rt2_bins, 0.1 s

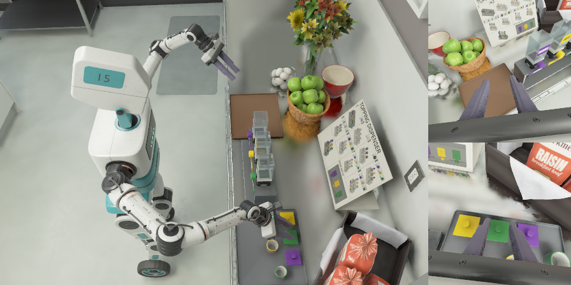R 697 -329 992, 66 0 -75, 1 -100 0, 41. L 499 337 1240, 67 -27 -69, -37 -93 0, 45. Base. Camera 442 -866 2283, -3 61 -79, 100 0 -4

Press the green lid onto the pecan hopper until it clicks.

0 129 128 121 128 129 127 173 128 128 128 128 128 128 166 128 128 128
